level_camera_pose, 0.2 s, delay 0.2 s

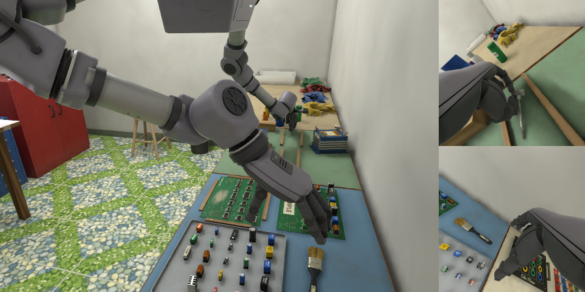R 105 316 402, 0 100 0, 96 0 -27, 96, tips 15 -12 123, 26 105 124, 5 106 125, -16 106 122, -40 102 103. L 365 521 1388, 6 99 9, -35 10 -93, 0, tips 15 -36 107, 22 -58 109, 5 -44 63, -12 -42 56, -28 -40 51. Base. Camera 1316, -1 40 92, 100 2 0
R526579350500600500596500473096t500500500i500500500m500500500r500500500l500500500 L591630597506599509465510407000t500500500i500500500m500500500r500500500l500500500 B500500500

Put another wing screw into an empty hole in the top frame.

L588617592500600505457504410000t502494498i500505498m500500501r500500501l500500501
